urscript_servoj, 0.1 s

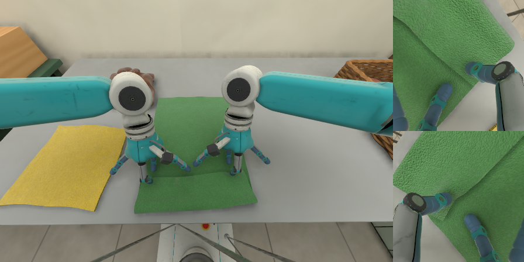R joints 36 17 -63 79 60 -93 59, 294 -94 28, -39 -2 -92, 92 3 -39, 25, tips 0 -19 123, 96 0 108, 0 19 124, -96 0 108. L joints 37 25 -70 88 65 -87 67, 273 118 27, -39 -1 -92, -92 -4 39, 25, tips 0 19 123, 96 0 108, 0 -19 123, -96 0 108. Torso joints 590. Base. Head 0 54. Camera 149 0 394, 58 0 -81, 0 -100 0
servoj([0.6302, 0.3006, -1.0983, 1.3824, 1.0421, -1.6304, 1.0258]) # right
rq_move(204) # right
set_thumb([0.000, -0.019, 0.123]) # right
set_index([0.096, 0.000, 0.108]) # right
set_middle([0.000, 0.019, 0.124]) # right
set_ring([-0.096, 0.000, 0.108]) # right
servoj([0.6506, 0.4390, -1.2213, 1.5276, 1.1350, -1.5175, 1.1681]) # left
rq_move(204) # left
set_thumb([0.000, 0.019, 0.123]) # left
set_index([0.096, 0.000, 0.108]) # left
set_middle([0.000, -0.019, 0.123]) # left
set_ring([-0.096, 0.000, 0.108]) # left
set_torso([0.590])
set_base([0.000, 0.000, 0.0000])
set_head([-0.0014, 0.9500])

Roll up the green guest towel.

servoj([0.6361, 0.3030, -1.0967, 1.3865, 1.0338, -1.6270, 1.0277]) # right
rq_move(196) # right
set_thumb([0.000, -0.021, 0.123]) # right
set_middle([0.000, 0.021, 0.124]) # right
set_ring([-0.097, 0.000, 0.109]) # right
servoj([0.6573, 0.4433, -1.2183, 1.5300, 1.1276, -1.5147, 1.1675]) # left
rq_move(194) # left
set_thumb([0.000, 0.021, 0.123]) # left
set_middle([0.000, -0.022, 0.123]) # left
set_base([0.000, 0.000, 0.0001])
